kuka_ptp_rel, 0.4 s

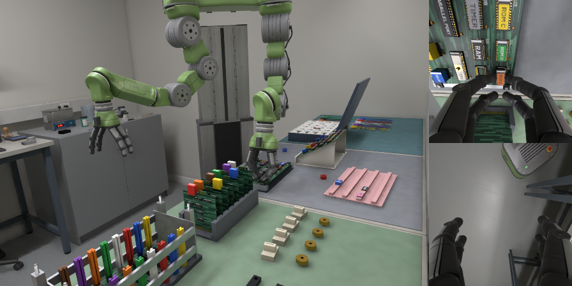R joints 65 -30 74 69 121 147 0, 228 -519 140, 0 0 -100, 57 82 0, 126, tips 18 -74 147, 18 74 147, -18 74 147, -18 -74 147. L joints -28 -2 17 93 143 120 33, 445 -17 47, 14 -14 -98, 71 70 0, 13, tips 18 14 147, 18 -14 147, -18 -11 146, -18 12 146. Torso joints 820. Base. Camera 1348 -353 425, -95 19 -26, 21 98 -6

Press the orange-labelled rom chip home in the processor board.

R: PTP_REL {A1 0.02, A2 -0.06, A3 0.03, A4 0.04, A5 0.00, A6 0.01, A7 -0.03}
L: PTP_REL {A1 0.00, A2 -0.04, A3 -0.31, A4 -0.16, A5 0.44, A6 -0.79, A7 0.41}
L: GRIP(12.9)
L: SET_thumb({thumb_x 0.0, thumb_y 3.2, thumb_z 0.8})
L: SET_index({index_x 0.0, index_y -4.5, index_z 1.4})
L: SET_middle({middle_x 0.0, middle_y 1.5, middle_z 0.0})
